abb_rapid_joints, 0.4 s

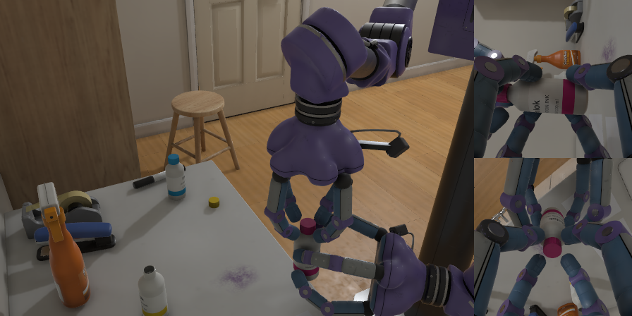R joints 65 -11 46 53 -144 84, 766 -133 175, 0 1 -100, 94 -33 0, 36, tips 0 -28 179, 28 0 179, 0 28 179, -28 0 178. L joints 39 -11 42 108 -74 -34, 764 -132 105, 33 -95 3, -68 -25 -69, 50, tips 0 35 177, 34 3 176, -3 -34 177, -34 -3 176. Camera 1252 100 623, -68 -51 -53, -60 80 -1
T_ROB_R: MoveAbsJ [64.8,-10.5,45.9,52.6,-143.9,84.1], vmax, fine, tool0;
T_ROB_R: g_MoveTo 36.1;
T_ROB_R: Set_thumb [0.0,-27.7,178.6];
T_ROB_R: Set_index [27.5,-0.3,178.5];
T_ROB_R: Set_middle [0.5,28.0,178.7];
T_ROB_R: Set_ring [-27.8,0.4,178.4];
T_ROB_L: MoveAbsJ [38.7,-11.4,41.7,108.0,-74.2,-34.0], vmax, fine, tool0;
T_ROB_L: g_MoveTo 50.0;
T_ROB_L: Set_thumb [0.0,35.5,176.8];
T_ROB_L: Set_index [34.4,2.8,176.3];
T_ROB_L: Set_middle [-2.7,-34.1,177.4];
T_ROB_L: Set_ring [-34.2,-2.8,176.4];

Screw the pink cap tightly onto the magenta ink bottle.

T_ROB_R: MoveAbsJ [56.6,-10.8,64.8,53.9,-145.1,98.7], vmax, fine, tool0;
T_ROB_R: g_MoveTo 36.0;
T_ROB_R: Set_thumb [0.0,-27.7,177.8];
T_ROB_R: Set_index [28.0,-0.1,178.3];
T_ROB_R: Set_middle [0.4,28.5,178.5];
T_ROB_R: Set_ring [-28.0,0.3,178.4];
T_ROB_L: g_MoveTo 35.0;
T_ROB_L: Set_thumb [-2.0,17.4,168.7];
T_ROB_L: Set_index [9.0,-16.2,162.4];
T_ROB_L: Set_middle [15.8,-7.1,162.3];
T_ROB_L: Set_ring [-9.5,15.5,162.7];
